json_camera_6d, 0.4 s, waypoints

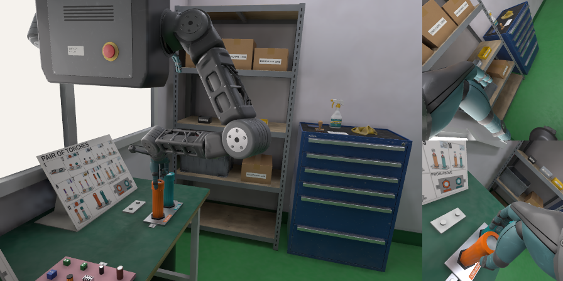R -207 162 1077, -3 97 23, 0 -23 97, 59, tips 15 10 124, 24 84 126, 6 84 126, -10 40 66. L -216 -378 1482, -5 97 23, -77 11 -63, 96, tips 15 12 123, 21 -106 124, 4 -106 125, -13 -107 122. Base. Camera 563, 4 -97 -22
{"right": {"position": [-0.207, 0.162, 1.077], "rotation": [-0.999, -0.034, -0.004, 0.004, -0.233, 0.972], "gripper": 0.059, "thumb": [0.015, 0.010, 0.124], "index": [0.024, 0.084, 0.126], "middle": [0.006, 0.084, 0.126], "ring": [-0.010, 0.040, 0.066]}, "left": {"position": [-0.216, -0.378, 1.482], "rotation": [0.638, 0.208, -0.741, -0.768, 0.107, -0.631], "gripper": 0.096, "thumb": [0.015, 0.012, 0.123], "index": [0.021, -0.106, 0.124], "middle": [0.004, -0.106, 0.125], "ring": [-0.013, -0.107, 0.122]}, "base": [0.000, 0.000, 0.000]}

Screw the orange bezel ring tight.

{"right": {"position": [-0.208, 0.162, 1.076], "rotation": [-0.671, 0.139, -0.728, -0.740, -0.191, 0.645], "gripper": 0.058, "thumb": [0.015, 0.010, 0.124], "index": [0.024, 0.084, 0.126], "middle": [0.006, 0.083, 0.126], "ring": [-0.010, 0.041, 0.066]}, "left": {"position": [-0.216, -0.377, 1.482], "rotation": [0.638, 0.207, -0.742, -0.768, 0.107, -0.631], "gripper": 0.096, "thumb": [0.015, 0.012, 0.123], "index": [0.021, -0.106, 0.124], "middle": [0.004, -0.106, 0.125], "ring": [-0.013, -0.107, 0.122]}, "base": [0.000, 0.000, 0.000]}
